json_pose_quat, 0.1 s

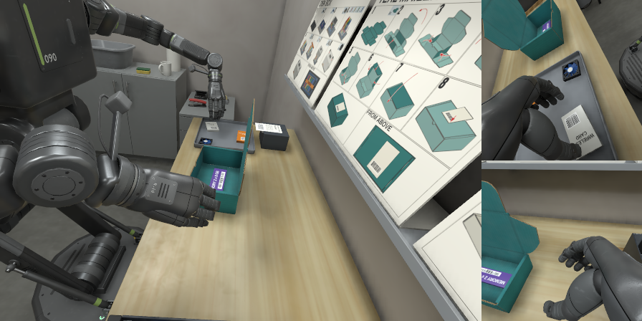R 418 -260 992, 7 61 -79, 99 -10 0, 65, tips 15 7 124, 21 87 125, 4 87 125, -13 87 122, -27 89 109. L 397 396 897, 0 0 -100, -21 98 0, 75, tips 15 -2 124, 21 -92 126, 4 -92 125, -12 -93 122, -27 -91 108. Base. Camera 478 -584 1303, 7 83 -55, 99 0 13
{"right": {"position": [0.418, -0.260, 0.992], "rotation": [0.216, -0.702, -0.634, -0.243], "gripper": 0.065, "thumb": [0.015, 0.007, 0.124], "index": [0.021, 0.087, 0.125], "middle": [0.004, 0.087, 0.125], "ring": [-0.013, 0.087, 0.122], "little": [-0.027, 0.089, 0.109]}, "left": {"position": [0.397, 0.396, 0.897], "rotation": [0.001, 0.108, -0.994, -0.001], "gripper": 0.075, "thumb": [0.015, -0.002, 0.124], "index": [0.021, -0.092, 0.126], "middle": [0.004, -0.092, 0.125], "ring": [-0.012, -0.093, 0.122], "little": [-0.027, -0.091, 0.108]}, "base": [0.000, 0.000, 0.000]}

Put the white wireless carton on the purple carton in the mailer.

{"right": {"position": [0.418, -0.259, 0.992], "middle": [0.004, 0.086, 0.125], "ring": [-0.013, 0.087, 0.121]}, "left": {"position": [0.404, 0.393, 0.888], "rotation": [0.001, 0.112, -0.994, -0.001], "gripper": 0.072, "thumb": [0.015, -0.009, 0.124], "index": [0.021, -0.090, 0.126], "middle": [0.004, -0.090, 0.125], "ring": [-0.012, -0.089, 0.122], "little": [-0.027, -0.090, 0.108]}}
